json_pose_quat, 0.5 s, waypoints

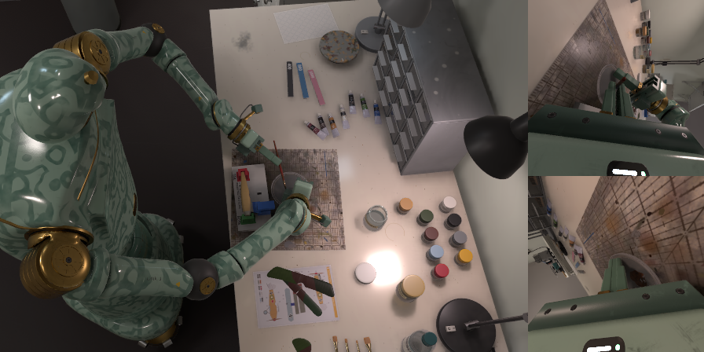R 611 79 17, 27 69 -67, -24 -63 -74, 0. L 532 147 62, 75 -49 -44, 12 -56 82, 4. Base. Camera 422 -522 1354, 5 43 -90, 100 -6 3
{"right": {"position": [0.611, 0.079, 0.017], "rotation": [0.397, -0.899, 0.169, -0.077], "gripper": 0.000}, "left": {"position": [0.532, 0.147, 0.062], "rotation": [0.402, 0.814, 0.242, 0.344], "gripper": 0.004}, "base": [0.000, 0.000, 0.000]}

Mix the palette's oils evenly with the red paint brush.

{"right": {"position": [0.611, 0.079, 0.009], "rotation": [0.392, -0.901, 0.169, -0.076]}, "left": {"position": [0.534, 0.149, 0.060], "rotation": [0.402, 0.815, 0.240, 0.340], "gripper": 0.000}}
